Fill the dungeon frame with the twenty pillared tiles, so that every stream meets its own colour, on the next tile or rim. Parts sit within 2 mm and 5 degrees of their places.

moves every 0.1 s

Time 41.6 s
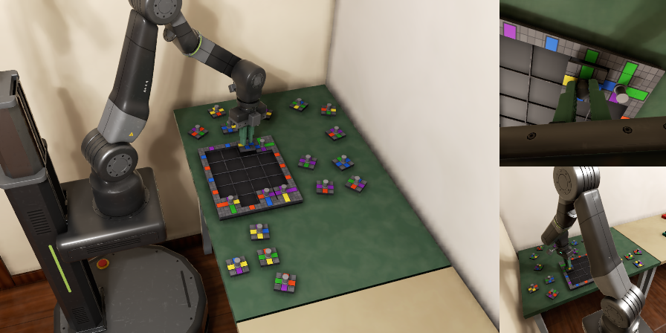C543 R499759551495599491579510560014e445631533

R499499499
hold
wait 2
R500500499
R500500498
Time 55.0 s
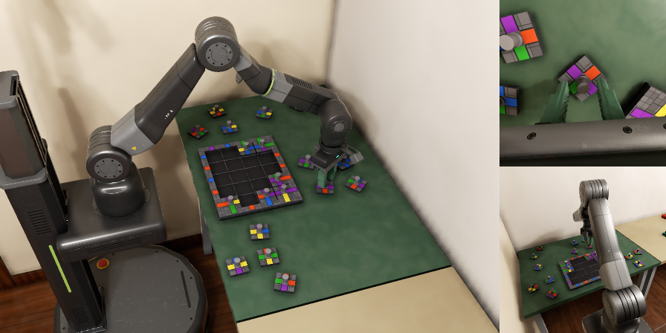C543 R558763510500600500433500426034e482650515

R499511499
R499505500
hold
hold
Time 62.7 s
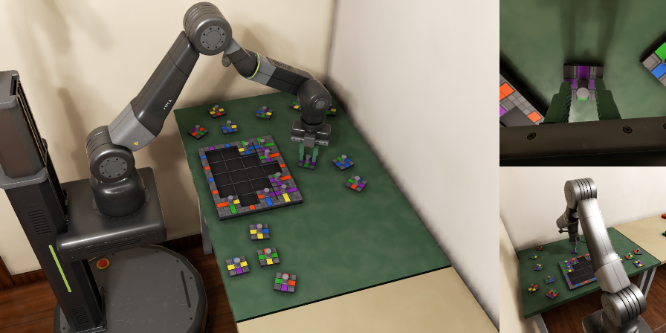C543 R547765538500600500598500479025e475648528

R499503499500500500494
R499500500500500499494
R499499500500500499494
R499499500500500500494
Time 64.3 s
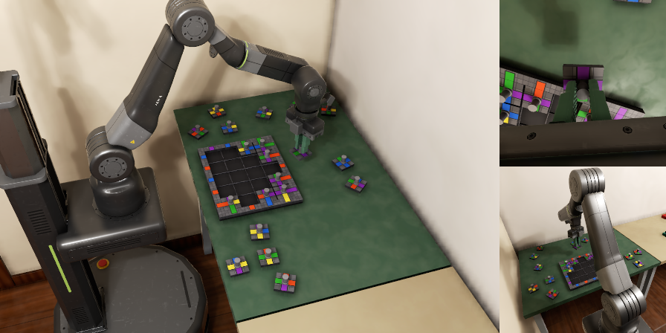C543 R539750532498600501560502420014e466639524

R476496484500539502500
R476499483499539502500
R475499483499539502500
R475499483499539502500
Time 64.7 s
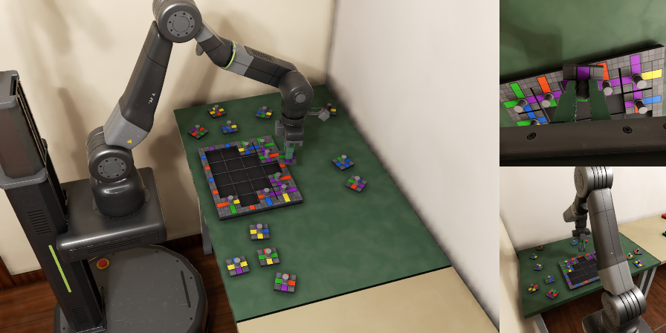C543 R529749525496600502504502400014e459634519

R475499483499539502500
R475500483499539503500
R475500483498539503500
R476502484498539503500
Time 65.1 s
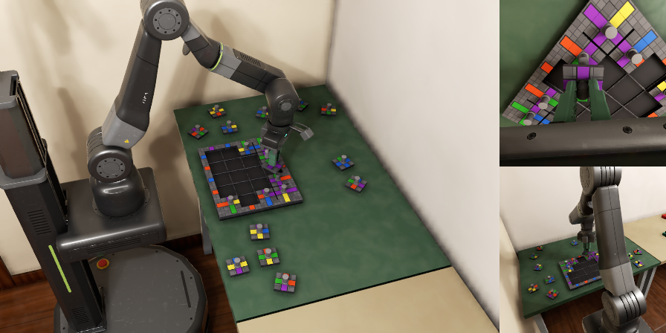C543 R518750518494600503447499415014e453630515

R476505484498539503500
R479510486498537502500
R485515490498532502500
R491517494498524502500
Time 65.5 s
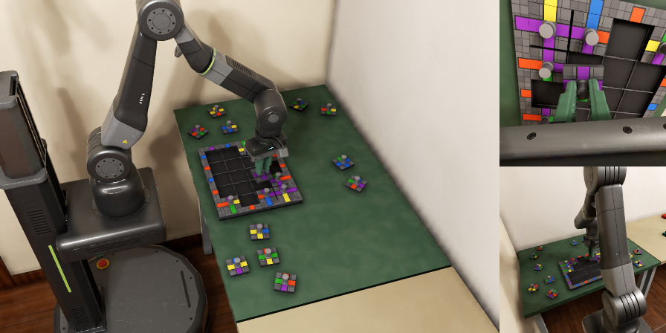C543 R510755513492600504412495453014e451629513

R497515498499515501500
R499509500499507500500
hold
R499500500500500500500
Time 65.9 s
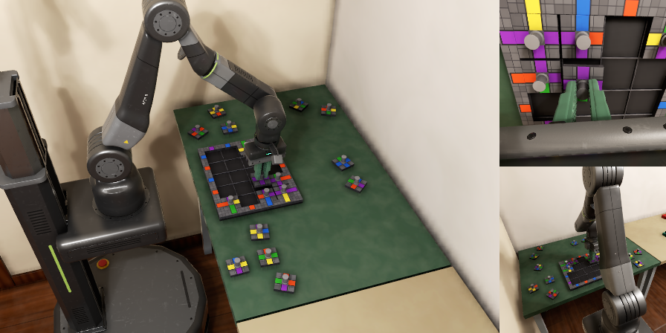C543 R510759512492600504408494462014e454630513

hold
hold
R499505500
R499510500
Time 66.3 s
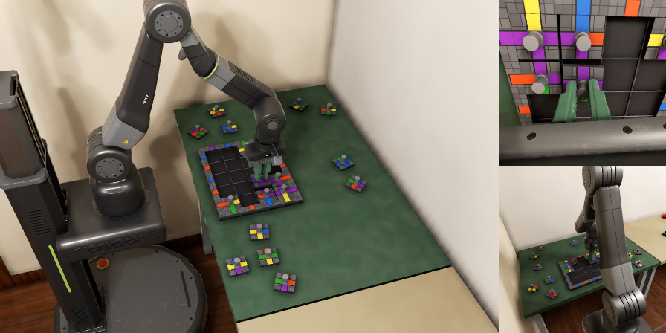C543 R510760512492600504408494462014e455631513

R500509500
R500504499501500500500
R501501499
R502500498500500499500
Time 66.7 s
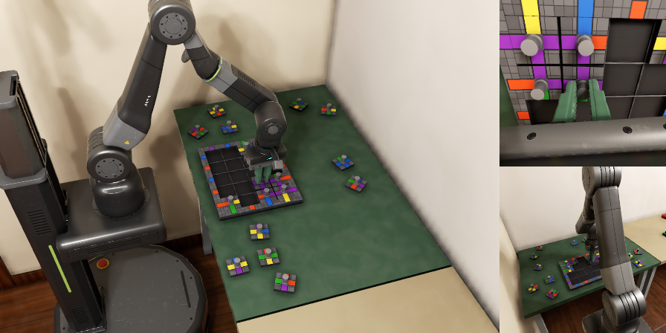C543 R510762512491600505408494461014e457632514

R501501499497500495500
R500504500495500491500
R499504500496500493500
R500502500
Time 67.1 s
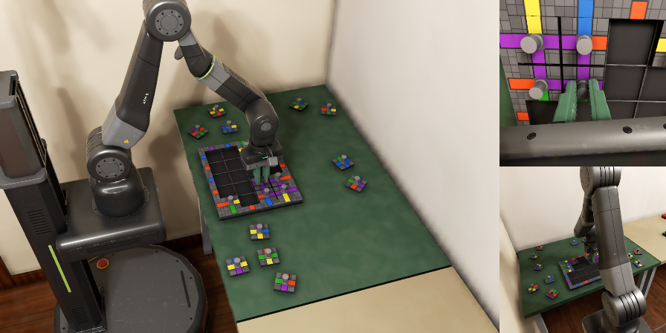C543 R510763512500600500408500461014e454631515

hold
hold
R501501499500500500520
hold
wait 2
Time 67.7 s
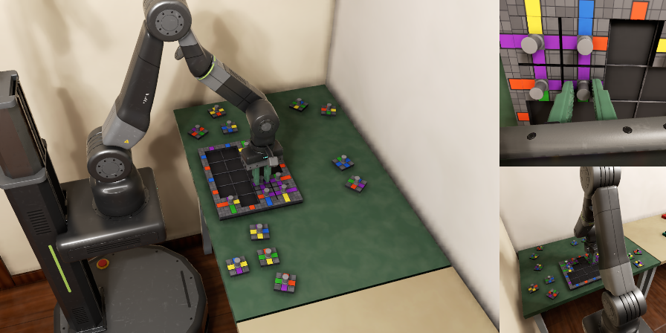C543 R511764512500600500408500461033e454631515

hold
R499499500
R499493500
R499483500
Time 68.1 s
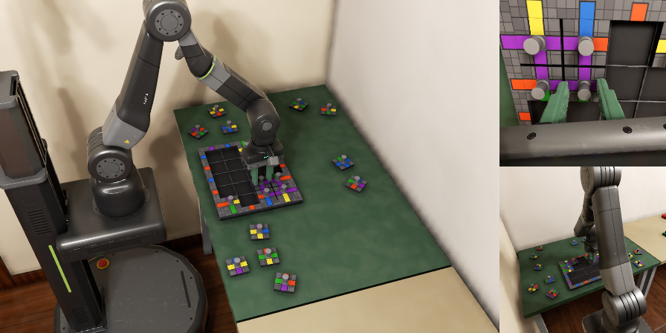C543 R511762512500600500408500462034e454631515

R509477501
R525478501
R541484501
R550492501
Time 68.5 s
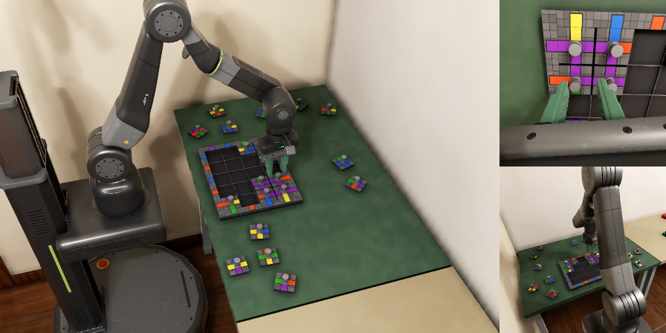C543 R524753512500600500408500461034e454631514

R554498502
R554500502
R554500502
R554499502
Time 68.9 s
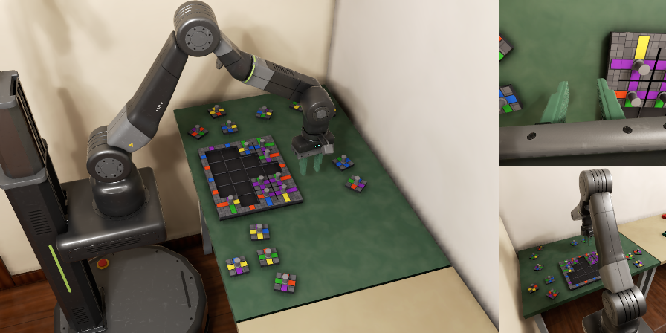C543 R548753513499600500408499462034e470641515

R554499502
R554500502
R552501502
R549502502
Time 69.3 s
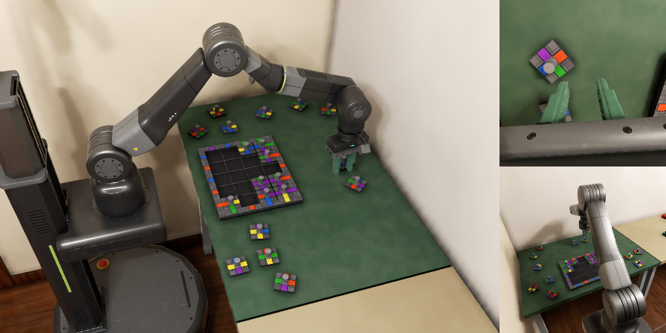C543 R572754514499600500408499461034e486655516

R538506501
R524511500
R512509500
hold
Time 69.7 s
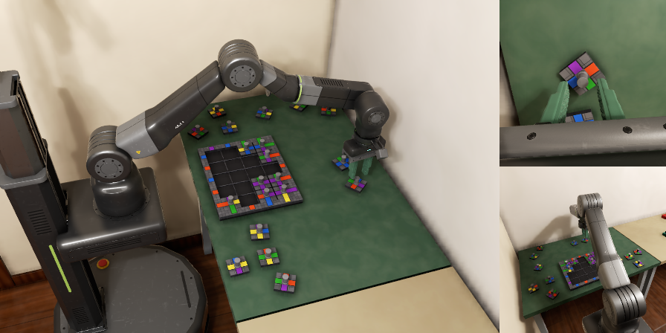C543 R582758514500600500408499462034e495666517

R500500501
hold
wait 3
R498499500
hold
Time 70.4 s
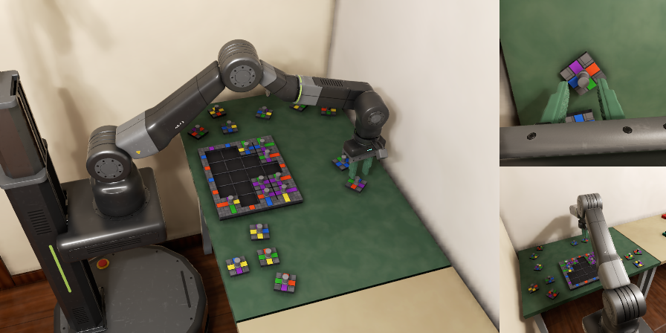C543 R582758514500600500408500461034e495666517

hold
R499499501
hold
R499500500500500500494
R499508499
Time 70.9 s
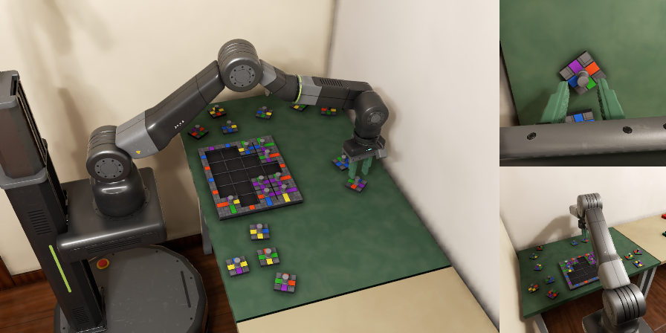C543 R581758514500600500408500461034e495666517

R499517499
R499517500
R499511500500500500494
R499505500
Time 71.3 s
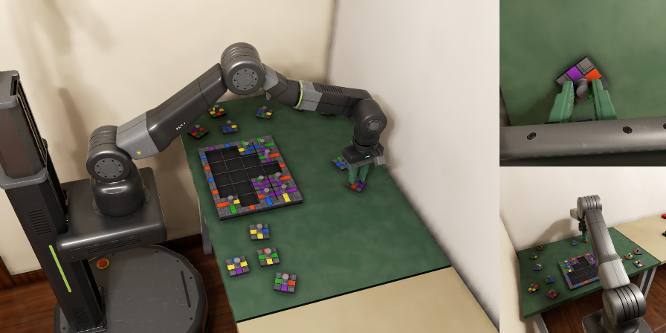C543 R581765514500600500408500462022e496669517

R499502500500500500494
hold
R499499500500500500494
hold
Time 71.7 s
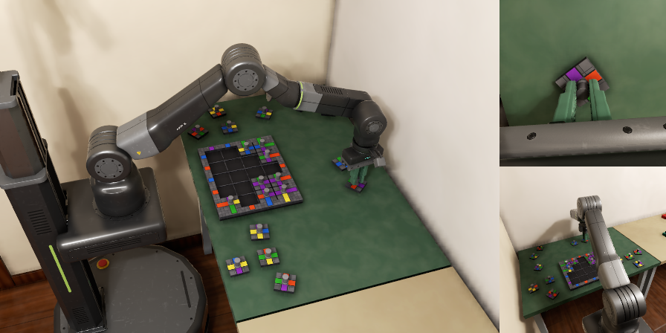C543 R581765514500600500408499462015e497669517

hold
hold
R499498500500500499495
R499491500
R498483500500499500500
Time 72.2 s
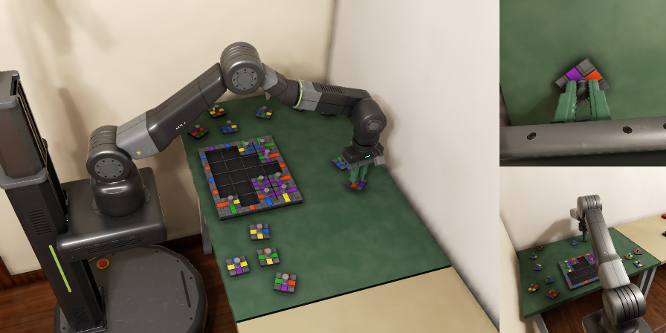C543 R581763514500600500408500461014e496668517

R496476501501491501500
R492471502501482501500
R482472504501473501500
R472478507501465501500
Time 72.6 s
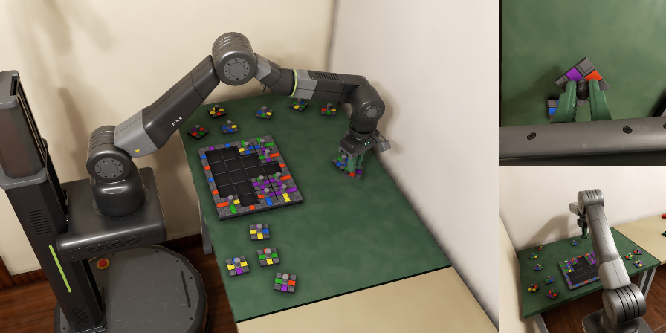C543 R576752515499600501425500434014e491661517

R466486508501462501500
R462493508501462501500
R461498509502462501500
R462499509502462501500
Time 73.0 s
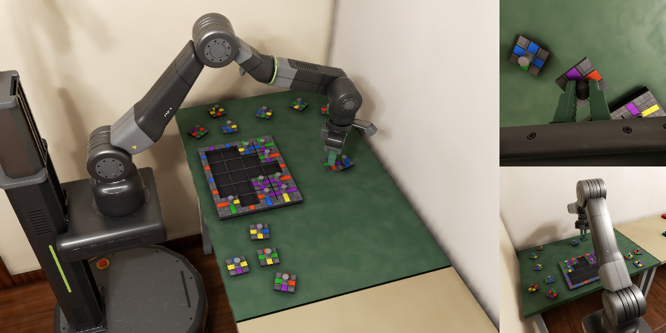C543 R560749519497600502474501403014e480649518

R462499508502462501500
R462499508502462501500
R462499509502462500500
R462499509503462500500
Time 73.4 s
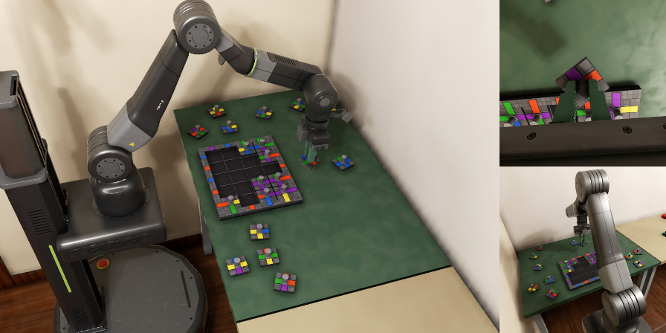C543 R544749523495600503531504405014e470641518

R461499509503462501500
R462500508503462501500
R462501508503463500500
R463504508503463500500
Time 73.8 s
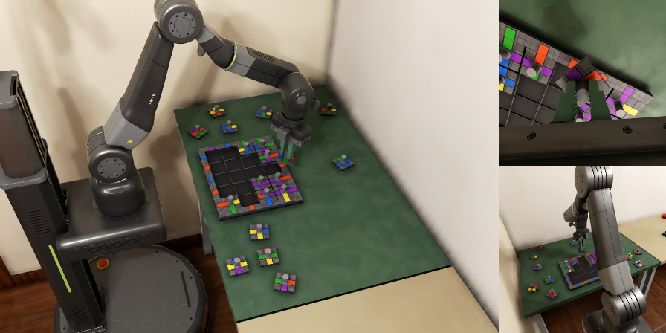C543 R527750527493600504578508437014e460634519

R469511507503467500500
R478518505503473500500
R488518502502481500500
R495515500501489500500
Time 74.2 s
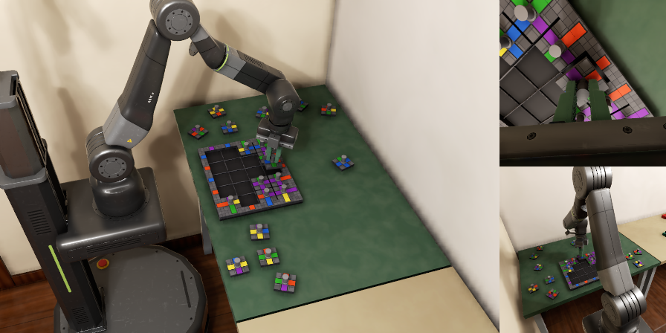C543 R519757529491600505595510470014e458633521

R499508500
R499502500501499500500
hold
hold
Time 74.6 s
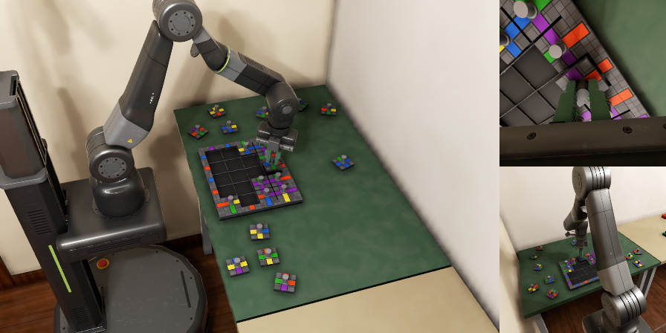C543 R519759529491599505595510472014e459634521

R500505500499501499500
R500510500
R499509500
R499504499
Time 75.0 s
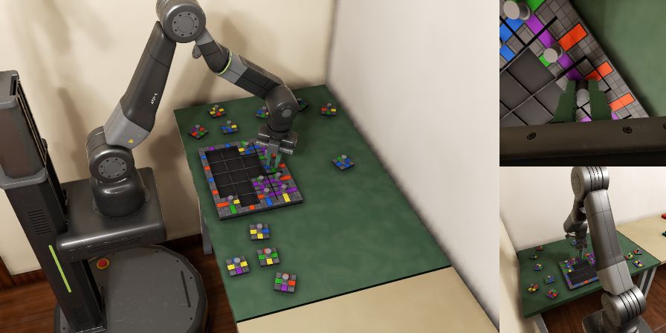C543 R519762529492600504595509471014e461635522

R500501499
R502500498500500499500
R501501499497500495500
R500503500495500491500
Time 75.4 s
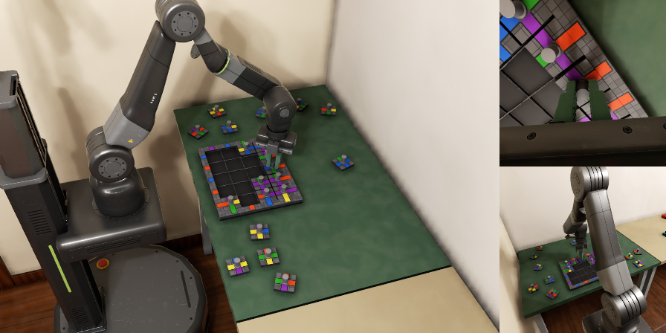C543 R519763529497600502596504471014e460635522

R500503500497500493500
hold
hold
R500500499500500500520
hold
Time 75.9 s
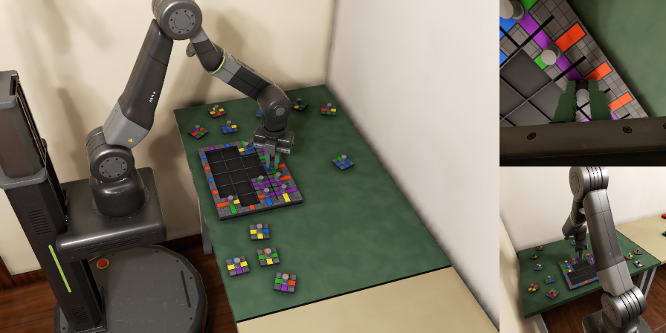C543 R519763529501600500596499471014e459634523

hold
hold
hold
hold
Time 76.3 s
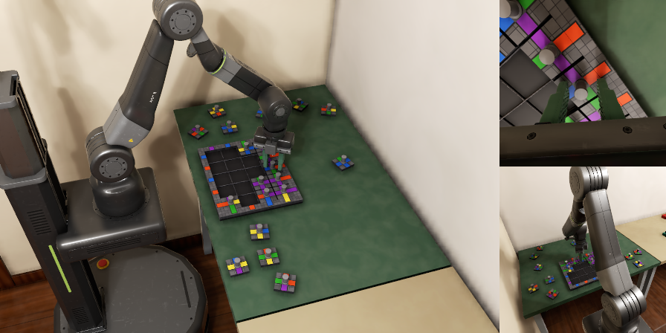C543 R520764528501600500596499471034e459635523

R499498500
R499489500
R502480501
R515477503
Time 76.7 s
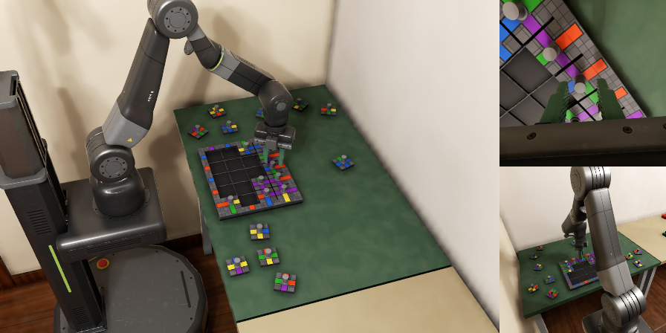C543 R521758529501600500596499471034e456633522

R531479505
R543487507
R549495508
R552499508
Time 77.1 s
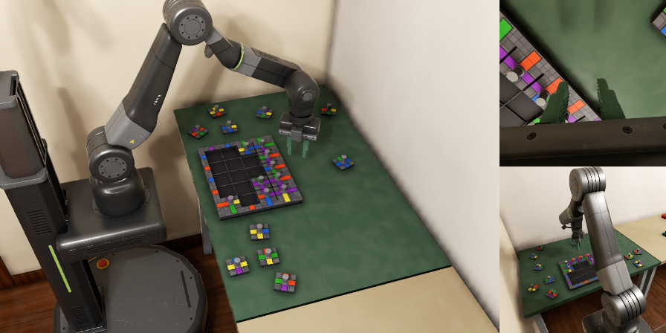C543 R541753532500600500596500471034e464638523

R551500508
R551500508500501500500
R551500508
R548501508
